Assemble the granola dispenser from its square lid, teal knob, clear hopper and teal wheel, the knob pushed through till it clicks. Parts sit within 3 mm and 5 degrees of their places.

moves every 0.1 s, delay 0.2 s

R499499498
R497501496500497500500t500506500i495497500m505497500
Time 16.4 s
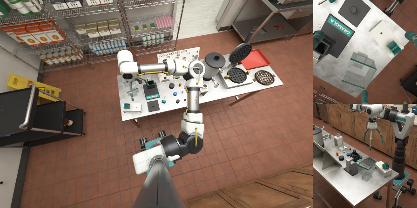C569 R461680347500600500406500467175t500404700i583548700m417548700e551621339

R494504491500493500500t500512500i490494500m510494500
R490509485500487500500t500511500i490494500m510494500
R487513480500482500500t500511500i491495500m509495500
R484516477500478500500t500511500i490495500m510495500
R482519475500476500500t500511500i491495500m509495500
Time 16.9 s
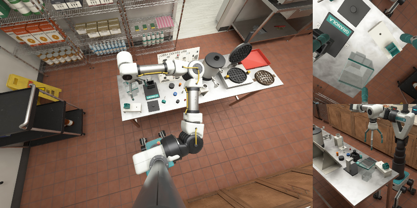C569 R459681344500600500409500459153t500417700i572541700m428541700e549622340

R481521475500475500500t500511500i491495500m509495500
R480523474500474500500t500511500i491494500m509494500e481514504
R479523475500474500500t500511500i491494500m509494500e481512503
R479524476500474500500t500511500i490494500m510494500
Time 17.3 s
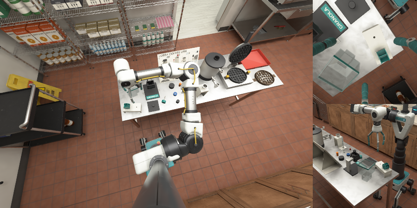C569 R454688337500600500422500437124t500432700i560535700m440535700e543626341

R479524478501474500500t500511500i490495500m510495500
R478525478500474500500t500510500i490495500m510495500
R478525480500474501500t500507499i491495499m509495499
R477526481500474501500t500522496i472484495m528484495
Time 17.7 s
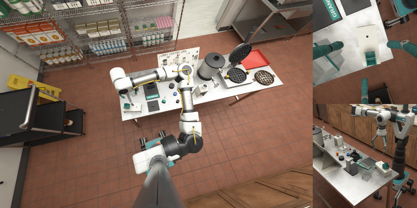C569 R447696331501600500443500418094t500447700i547527700m453527700e536631342

R477526484500474501500t500504500i496497500m504497500
R477527486500473500500t500493501i508504501m492504501
R477527491500474500500
R478526495500476500500
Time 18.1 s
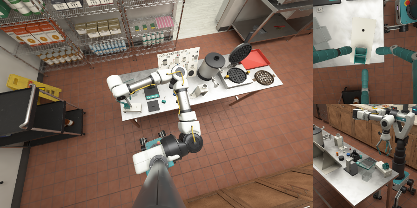C569 R440704325500600500469500405063t500460699i532518699m468518699e529637343

R481521499501480500500m498501500e486513499
R485516502501484501500i501501500
R490510502501489501500
hold
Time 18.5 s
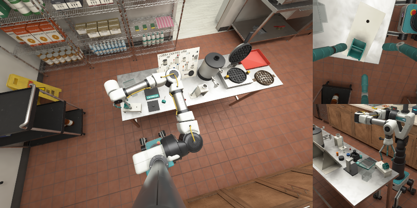C569 R434712324500600500494500400083t500452699i541524699m458524699e523642342

hold
R499500499500499500500
hold
hold
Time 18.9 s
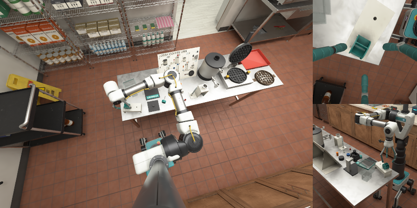C569 R432714325500600500501500400083t500452699i542524699m458524699e522642342

R499500499
R499505498
R499511498
R499519498
R499522498
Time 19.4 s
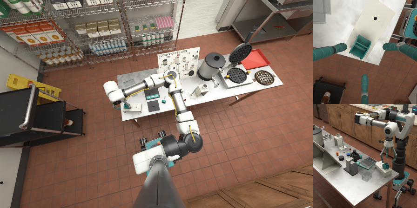C569 R432715325500600500502500400083t500452699i542524699m458524699e522643342

R499521499
R499517499
R500511499
R499506499500500500500
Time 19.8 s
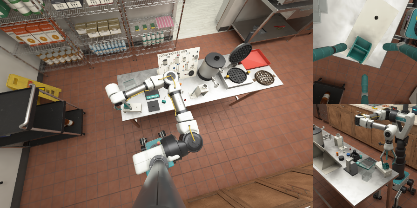C569 R432722324500600500502500400083t500452699i542524699m458524699e522647342

hold
hold
R500499498
hold
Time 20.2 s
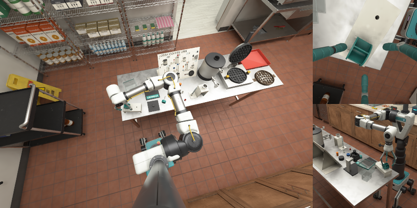C569 R432724324500600500502500400083t500452699i542524699m458524699e522648342

Rt500513500i489494500m511494500
Rt500515500i485491502m515491502
R499499499i485491502m515492502
Ri485491501m515491501
Ri483490499m517490499
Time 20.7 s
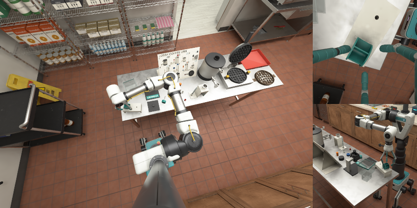C569 R432724324500600500502500400056t500465699i530517701m470517701e522648342

Ri482490497m518489497
Rt500504500i482488496m518488496
Rt500509500i482486495m518486494
Rt500515499i484485494m516485493
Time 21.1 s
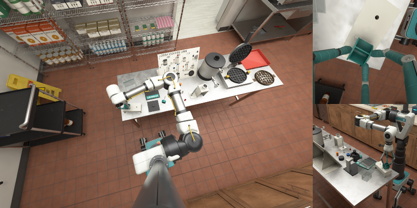C569 R432724324500600500502500400032t500462700i511509700m489509700e522648342

Rt500522497i491486495m510486494
Rt500528495i496488495m505487495
hold
hold
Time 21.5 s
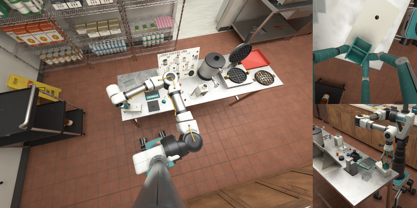C569 R432724324500600500502500400023t500460701i504505700m495505699e522648342

hold
R500494499
R500489499
R500487499
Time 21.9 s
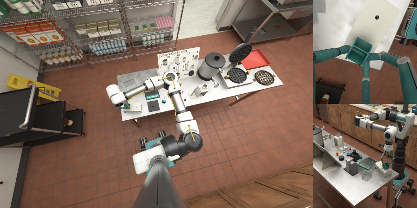C569 R432724324500600500502500400023t500461701i505506699m495506699e522648342

R501488500
R509487506500499500500
R520484514500498500500e522490504
R533475524501497500500
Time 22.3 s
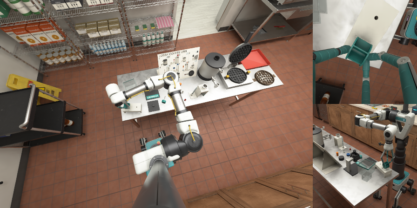C569 R432720325500600500502500400024t500461701i505506699m495506699e523646342

R543467531501495500500
R547460536501495500500
R547456539501494500500
R546455541501494499500
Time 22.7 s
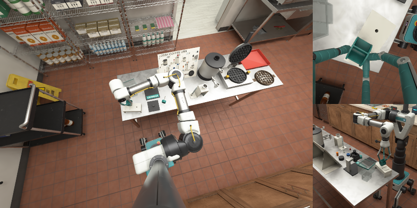C569 R442713333499600501505501400024t500461701i505506699m495506699e536642344

R546456543502494499500e544481497
R547461545502494499500
R549467547502495500500
R552477549501495500500
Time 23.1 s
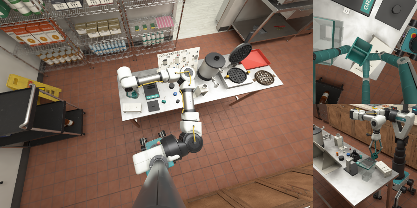C569 R457700346499600502512502401024t500461701i505506699m495506699e550637344

R554484551501495500500
R556491551502494499500e545504493
R555497547502494499500
R543501536
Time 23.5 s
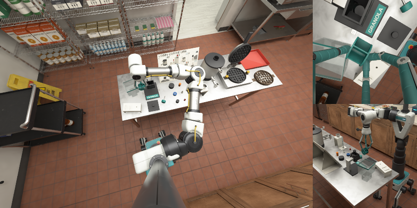C569 R473693363499600503517503402024t500461701i505506699m495506699e564638343

R529502524501497500500
R514503511
R506504504
R501505500
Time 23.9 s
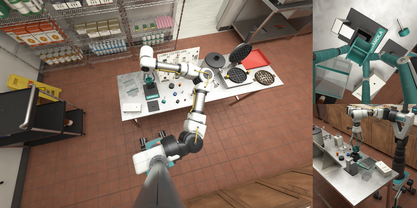C569 R486692373499600504522504403024t500461701i505506699m495506699e572638340

R499507499501500499500
R499506498
hold
hold
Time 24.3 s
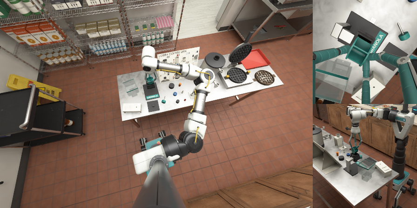C569 R487695374499600504523505403024t500461701i505506699m495506699e572639340

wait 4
R499498498
R499497498
hold
hold
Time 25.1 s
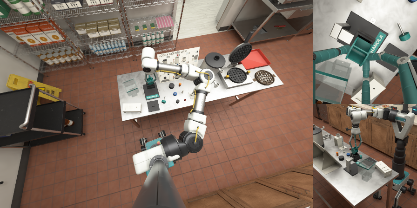C569 R487695374499600505523505403024t500461701i505506699m495506699e573639340

R499498498
hold
R499499498
R499499498500500501500
R499501499501500501500
R498502499502500502500
R498504499
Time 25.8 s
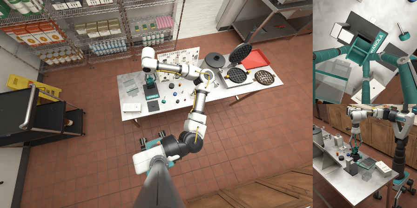C569 R487695374499600505523505403024t500461701i505506699m495506699e573639340

R499505499
R500506499
R500507499
R499507498
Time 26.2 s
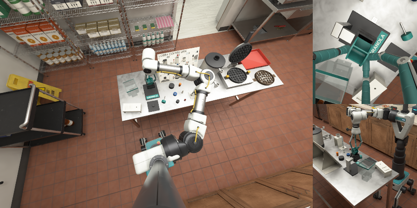C569 R487697374498600506523507403024t500461701i505506699m495506699e574640340

R499507498
R499507498
R499507499
R499507499
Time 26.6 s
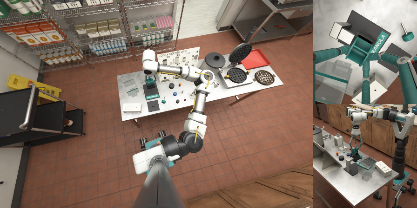C569 R487699374497600506523507403024t500461701i505506699m495506699e574642340

R499506499
R499506498
R500506498
R500507498
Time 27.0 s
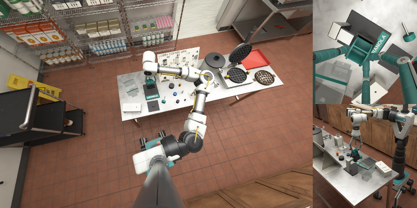C569 R486702374497600506523507403024t500461701i505506699m495506699e574643340

R499507499
R499507499
R499506499
R499505499
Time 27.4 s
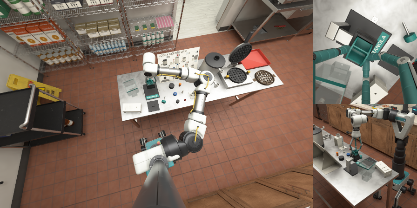C569 R487704374498600506523507403024t500461701i505506699m495506699e574644341

hold
hold
hold
hold
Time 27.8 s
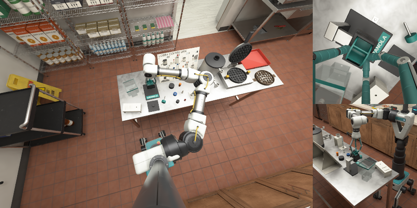C569 R486706374497600506523507403024t500461701i505506699m495506699e575645341

Rt500473500i514508500m486508500
Rt500471500i519511503m481511503
Rt500471499i524515506m476515506
R500499498t500475497i525514504m475514504
